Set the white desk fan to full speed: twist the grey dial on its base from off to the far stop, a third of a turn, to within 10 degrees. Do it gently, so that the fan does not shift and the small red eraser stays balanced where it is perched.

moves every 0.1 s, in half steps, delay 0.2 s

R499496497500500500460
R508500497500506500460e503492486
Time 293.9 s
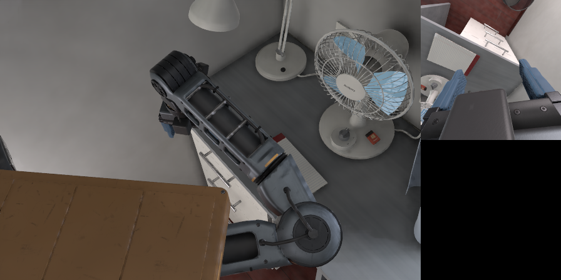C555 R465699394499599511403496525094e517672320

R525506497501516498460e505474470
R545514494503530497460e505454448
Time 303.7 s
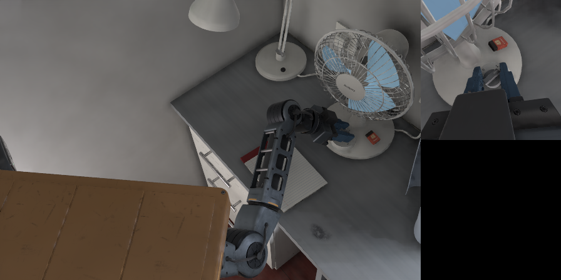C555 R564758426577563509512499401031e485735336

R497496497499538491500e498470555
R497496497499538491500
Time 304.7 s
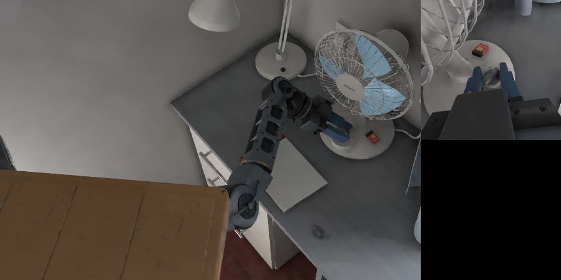C555 R563757424579553470464500407031e482723359

hold
R499498497
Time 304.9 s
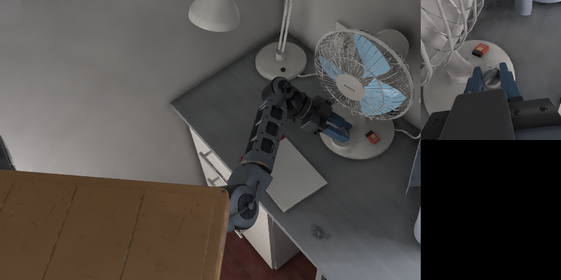C555 R563757424579553470464500407031e482723359

R501498498
hold
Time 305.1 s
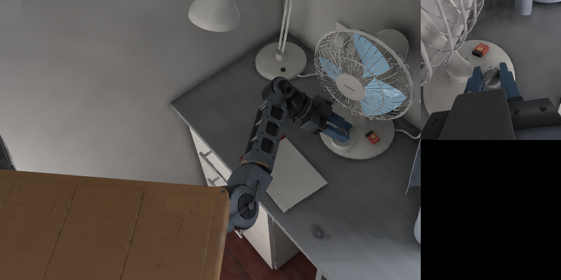C555 R563757424579553470464500407031e482723359

hold
hold
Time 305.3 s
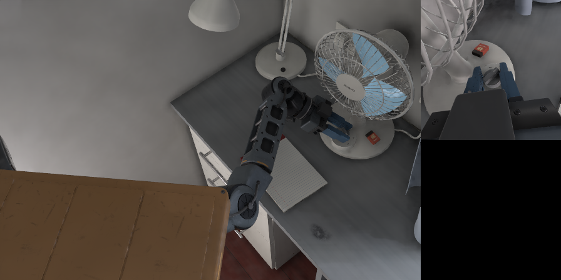C555 R563757424579553470464500407031e482723359

hold
hold
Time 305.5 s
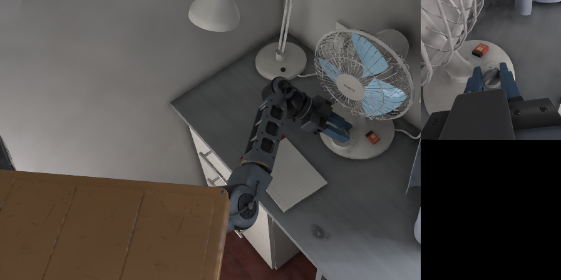C555 R563757424579553470464500407031e482723359

hold
hold
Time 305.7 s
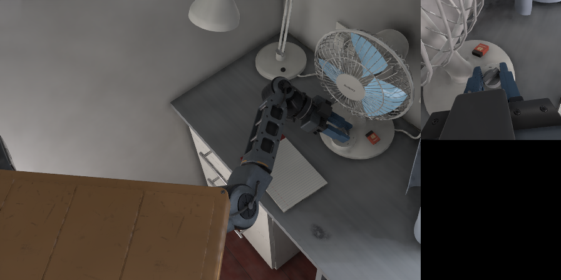C555 R563757424579553470464500407031e482723359

hold
R501498498500500500515
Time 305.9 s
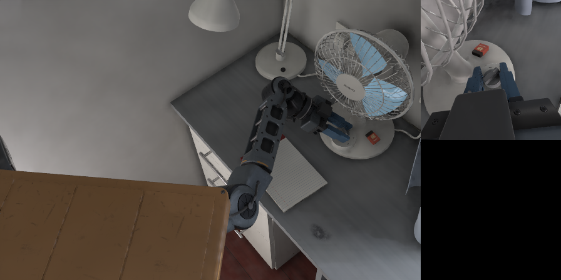C555 R563757424579553470464500407031e482723359

hold
hold
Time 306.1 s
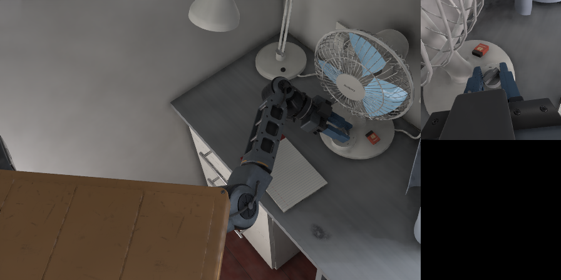C555 R563757424579553470464500407031e482723359

hold
hold
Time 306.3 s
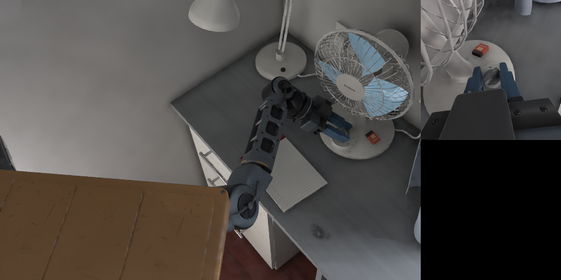C555 R563757424579553470464500407031e482723359

hold
R496494499
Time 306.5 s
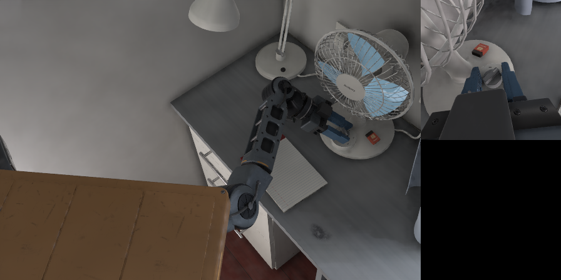C555 R563758424579553470464500407041e482723359

R486490503501494503500
R471486508500488504500
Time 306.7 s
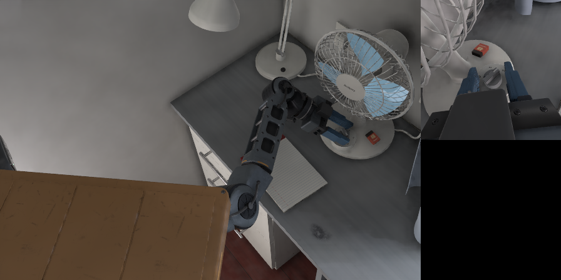C555 R563758424579553470464500407046e482723359

R453478510503480508500
R436470509503472514500
